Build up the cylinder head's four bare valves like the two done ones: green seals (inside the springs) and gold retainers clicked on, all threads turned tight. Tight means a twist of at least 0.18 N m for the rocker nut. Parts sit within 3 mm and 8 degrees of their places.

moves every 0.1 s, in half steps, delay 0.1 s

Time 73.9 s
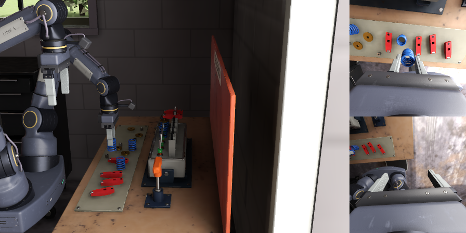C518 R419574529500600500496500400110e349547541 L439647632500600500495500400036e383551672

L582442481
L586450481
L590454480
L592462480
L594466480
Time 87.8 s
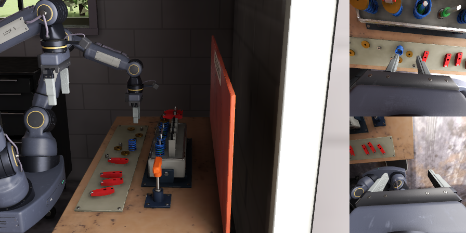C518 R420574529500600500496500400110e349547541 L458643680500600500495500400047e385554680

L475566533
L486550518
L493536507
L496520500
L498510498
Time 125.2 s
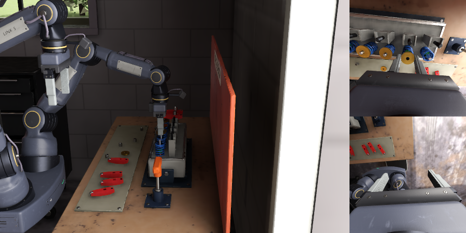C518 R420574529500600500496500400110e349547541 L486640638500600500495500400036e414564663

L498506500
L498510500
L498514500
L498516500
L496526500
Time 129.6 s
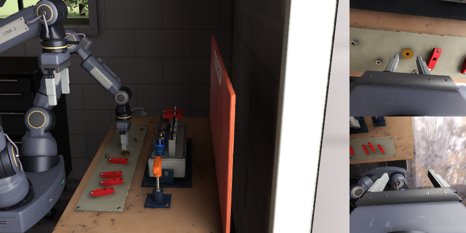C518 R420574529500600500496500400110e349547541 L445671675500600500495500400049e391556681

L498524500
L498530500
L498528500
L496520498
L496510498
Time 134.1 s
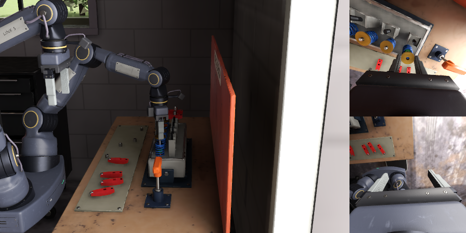C518 R420574529500600500496500400110e349546542 L486639622500600500522500402036e416565656

L496506502500538500500
L496506502500538500500
L498502500500522500500
L498500500500508500500
hold
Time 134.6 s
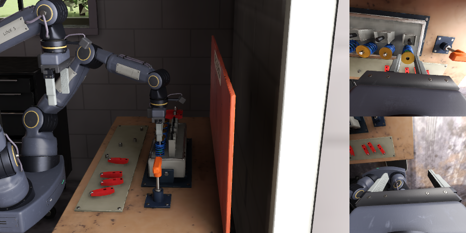C518 R420574529500600500496500400110e349546542 L486641622500600500495500400036e417566657

hold
hold
hold
L498498502
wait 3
L498504500
L498512500
L498516500
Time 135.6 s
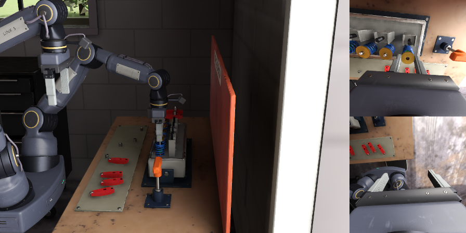C518 R420574529500600500496500400110e349546542 L486641622500600500495500400036e417566657

L496516500
L496526500
L498532500
L498528502
L498526502
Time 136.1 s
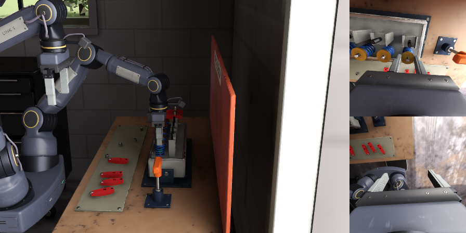C518 R419574529500600500496500400110e349546542 L486645622501600500495500400036e418566657

hold
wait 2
L498516500
L496508500
L496502500
L498498500500500502510
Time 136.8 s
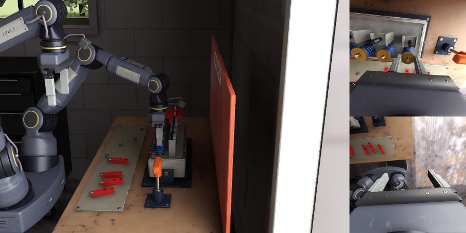C518 R419574529500600500496500400110e349547541 L486645622501600500495500400036e418566657

hold
hold
hold
hold
L496498500
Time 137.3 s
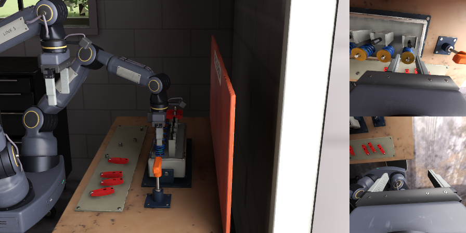C518 R420574529500600500496500400110e349547541 L486645622500600500495500400046e418566657

L496496500
L498486502
L498470502
L496450500
L489440495
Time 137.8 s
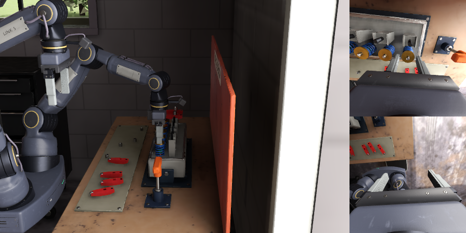C518 R420574529500600500496500400110e349546542 L486642622500600500495500400046e417566657

L465450476500494498500
L437474457500490500487
L420502446500488500500
L418524445500488500500
L420536444500488500500
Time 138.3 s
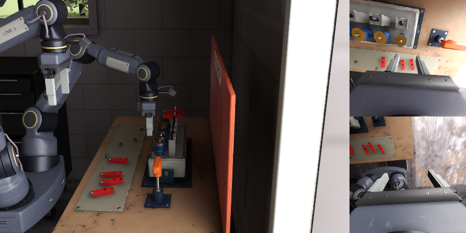C518 R419574529500600500496500400110e349546542 L474633614500600500501500400039e409560656

L422542446500488500500
L422548448500488500500
L424554450500488500500
L428558451498488500500
L428562451498488502500
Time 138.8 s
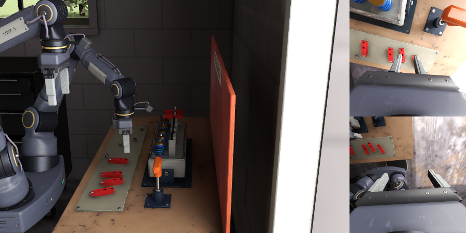C518 R420574529500600500496500400110e349546541 L454645600501600501512501401033e403556651

L435566457500488502500
L442570462500488500500
L455568471500488500500
L470554481498488500500
L483538490498488500500
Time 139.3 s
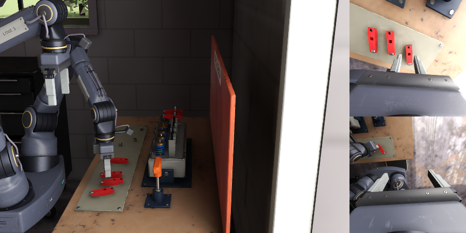C518 R420574529500600500496500400110e349546541 L438663588500600501523501403033e404557641

L492524497500488500500
L496514500500488500500
L498508500500490498500
L498502502500494498500
hold
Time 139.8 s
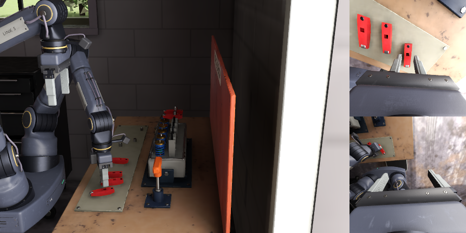C518 R420574529500600500496500400110e349546541 L436670587500600500534500406033e406559636

hold
hold
hold
L498512500500498500500e512508501
L498526500e517512494
L498532502e517514486
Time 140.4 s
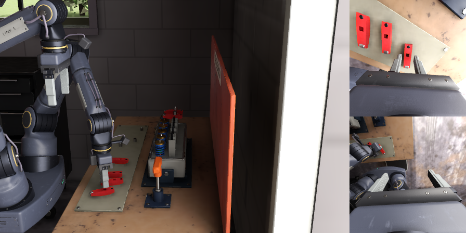C518 R419574529500600500496500400110e349547541 L436672587500600501536500407033e406559636

L498530502e513510487
L496522500498500500500e509508489
L498512500
L498504502
hold
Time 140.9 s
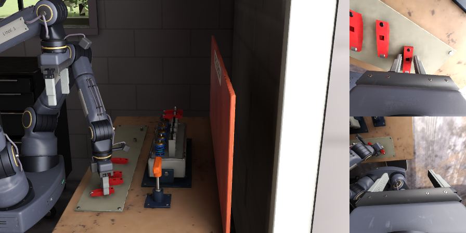C518 R420574529500600500496500400110e349546541 L436678587500600500536500407033e409562633

hold
L498498500500500500467
hold
hold
hold
hold
